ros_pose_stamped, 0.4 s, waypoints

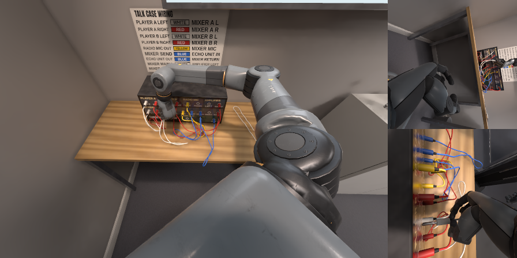R 595 -193 954, 61 23 -76, -76 -12 -64, 0, tips 15 36 107, 24 50 109, 6 45 64, -14 43 57. L 84 144 738, 21 -96 20, -87 -9 49, 12, tips 17 -26 108, 26 -66 109, 6 -44 75, -13 -40 67. Base. Head -35 52. Camera 111 -43 1442, 50 -36 -79, -58 -82 0
right_pose: {position: {x: 0.5945, y: -0.1928, z: 0.9536}, orientation: {x: -0.727, y: 0.592, z: -0.173, w: 0.302}}
right_gripper: {position: 0.0000}
right_thumb: {thumb_x: 0.0153, thumb_y: 0.0357, thumb_z: 0.1075}
right_index: {index_x: 0.0242, index_y: 0.0500, index_z: 0.1089}
right_middle: {middle_x: 0.0056, middle_y: 0.0448, middle_z: 0.0638}
right_ring: {ring_x: -0.0136, ring_y: 0.0428, ring_z: 0.0566}
left_pose: {position: {x: 0.0841, y: 0.1440, z: 0.7376}, orientation: {x: 0.580, y: -0.256, z: 0.458, w: 0.623}}
left_gripper: {position: 0.0121}
left_thumb: {thumb_x: 0.0174, thumb_y: -0.0262, thumb_z: 0.1076}
left_index: {index_x: 0.0257, index_y: -0.0660, index_z: 0.1087}
left_middle: {middle_x: 0.0056, middle_y: -0.0437, middle_z: 0.0750}
left_ring: {ring_x: -0.0131, ring_y: -0.0404, ring_z: 0.0667}
base: {forward: 0.0000, left: 0.0000, turn_left: 0.000}
head: {pan: -0.616, tilt: 0.909}

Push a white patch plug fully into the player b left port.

right_pose: {position: {x: 0.6023, y: -0.1970, z: 0.9511}, orientation: {x: -0.727, y: 0.592, z: -0.173, w: 0.302}}
right_thumb: {thumb_x: 0.0182, thumb_y: 0.0416, thumb_z: 0.1046}
right_index: {index_x: 0.0242, index_y: 0.0444, index_z: 0.1050}
right_middle: {middle_x: 0.0056, middle_y: 0.0450, middle_z: 0.0644}
right_ring: {ring_x: -0.0134, ring_y: 0.0429, ring_z: 0.0565}
left_pose: {position: {x: 0.0840, y: 0.1440, z: 0.7376}, orientation: {x: 0.580, y: -0.256, z: 0.458, w: 0.623}}
left_gripper: {position: 0.0124}
left_thumb: {thumb_x: 0.0174, thumb_y: -0.0260, thumb_z: 0.1072}
left_index: {index_x: 0.0262, index_y: -0.0668, index_z: 0.1087}
left_ring: {ring_x: -0.0131, ring_y: -0.0404, ring_z: 0.0666}
